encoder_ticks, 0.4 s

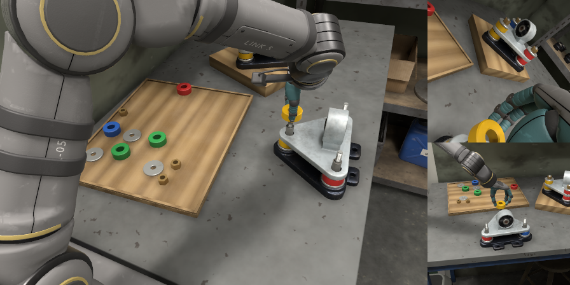R joints 2 28 -31 93 57 46 -77, 547 -147 117, 0 0 -100, 97 26 0, 31, tips 13 17 104, 21 61 105, 5 61 105. Torso joints 530. Base. Camera 12 -246 516, 66 34 -67, 41 -91 -6
2067,2368,1700,3112,2696,2568,1177,31,13,17,104,21,61,105,5,61,105,530,0,0,2048

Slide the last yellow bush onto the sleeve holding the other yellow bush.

2084,2391,1724,3131,2733,2538,1131,17,16,49,92,18,44,100,5,45,99,530,0,0,2048
